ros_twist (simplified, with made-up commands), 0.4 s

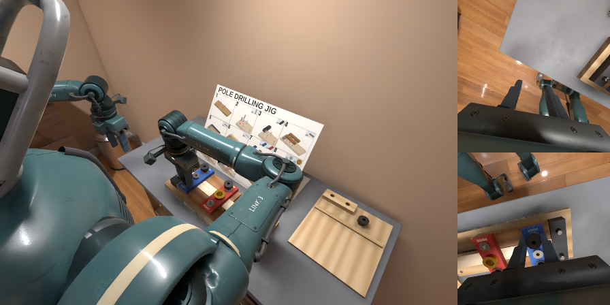R 379 42 91, 0 0 -100, 25 97 0, 29. L 364 305 143, -1 0 -100, 1 -100 0, 47. Base. Camera 35 -318 618, 65 37 -66, 48 -88 -2

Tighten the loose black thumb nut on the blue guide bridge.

right_twist: {linear: {x: 0.002, y: -0.001, z: 0.000}, angular: {x: 0.02, y: -0.01, z: -2.07}}
right_gripper: {position: 0.000}
left_twist: {linear: {x: 0.000, y: 0.000, z: 0.000}, angular: {x: 0.00, y: 0.00, z: 0.00}}
left_gripper: {position: 0.047}
cmd_vel: {linear: {x: 0.000, y: 0.000}, angular: {z: 0.000}}
